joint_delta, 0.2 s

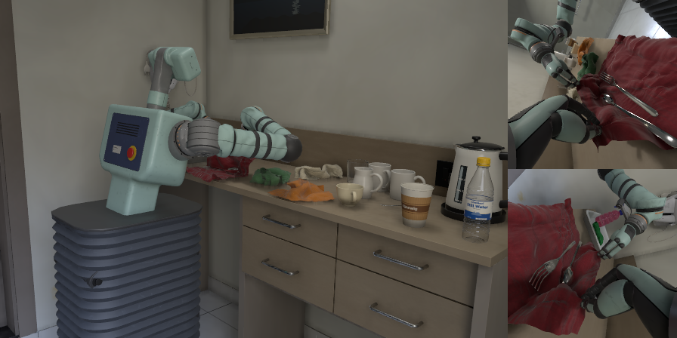R joints 86 39 -51 104 89 -75 9, 546 42 930, 38 3 -92, 9 99 7, 0, tips 14 35 104, 18 42 105, 4 36 104. L joints 59 72 -27 110 118 -77 -25, 544 212 922, 35 0 -94, -8 100 -3, 0, tips 14 -42 103, 18 -54 104, 3 -48 105. Torso joints 146. Base. Camera -797 -1386 1259, 68 70 -20, 72 -70 2

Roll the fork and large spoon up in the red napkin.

R499506497534471496526500t502524487i498481490m501493496 L471522524536483525495501t500492496i500503499m500506498 B500500500
